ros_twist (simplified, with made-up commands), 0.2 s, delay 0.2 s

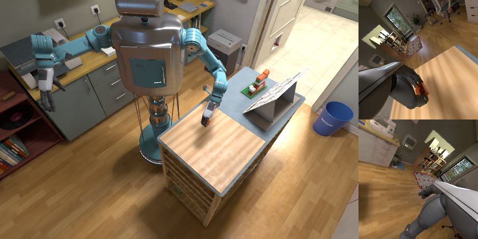R 476 -318 442, 0 0 -100, 100 0 0, 96, tips 15 -12 123, 21 106 124, 4 106 125. L 320 348 136, 1 -1 -100, -92 38 -1, 28, tips 15 -24 124, 23 -67 125, 6 -67 125. Base. Camera 1047 257 1099, -60 -5 -80, -8 100 -1

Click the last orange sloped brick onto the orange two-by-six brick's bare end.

right_twist: {linear: {x: 0.000, y: 0.000, z: 0.000}, angular: {x: 0.00, y: 0.00, z: 0.00}}
right_gripper: {position: 0.096}
right_thumb: {thumb_x: 0.000, thumb_y: 0.000, thumb_z: 0.000}
right_index: {index_x: 0.000, index_y: 0.000, index_z: 0.000}
right_middle: {middle_x: 0.000, middle_y: 0.000, middle_z: 0.000}
left_twist: {linear: {x: -0.153, y: 0.171, z: 0.052}, angular: {x: -0.02, y: 0.01, z: 0.55}}
left_gripper: {position: 0.013}
left_thumb: {thumb_x: 0.000, thumb_y: 0.000, thumb_z: 0.000}
left_index: {index_x: 0.000, index_y: 0.000, index_z: 0.000}
left_middle: {middle_x: 0.000, middle_y: 0.000, middle_z: 0.000}
cmd_vel: {linear: {x: 0.000, y: 0.000}, angular: {z: 0.00}}
